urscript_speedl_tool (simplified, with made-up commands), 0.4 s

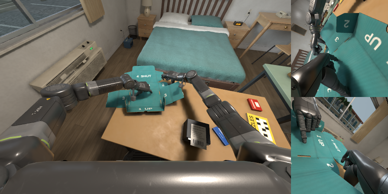R 166 594 568, -30 93 22, -73 -37 57, 28, tips 14 17 107, 16 76 108, 6 43 74, -10 40 66, -22 39 59. L -10 598 450, -4 97 25, -98 2 -21, 74, tips 15 15 122, 15 -105 124, 7 -43 74, -10 -40 66, -22 -39 59. Base. Head 0 54. Camera 1410, 0 82 57, 100 0 0

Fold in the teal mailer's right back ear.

right: speedl(in_tool([0.023, 0.043, -0.054, -0.34, 0.07, -0.16]), a=5)
right: rq_move(184)
right: set_thumb([0.005, 0.000, 0.000])
right: set_index([0.000, 0.000, 0.000])
right: set_middle([0.000, 0.000, 0.000])
right: set_ring([0.000, 0.000, 0.000])
right: set_little([0.000, 0.000, 0.000])
left: speedl(in_tool([0.000, 0.000, 0.000, 0.00, 0.00, 0.00]), a=5)
left: rq_move(98)
left: set_thumb([0.003, -0.006, 0.001])
left: set_index([0.000, 0.000, 0.000])
left: set_middle([0.000, 0.000, 0.000])
left: set_ring([0.000, 0.000, 0.000])
left: set_little([0.000, 0.000, 0.000])
set_base([0.000, 0.000, 0.000])
set_head([0.00, 0.00])
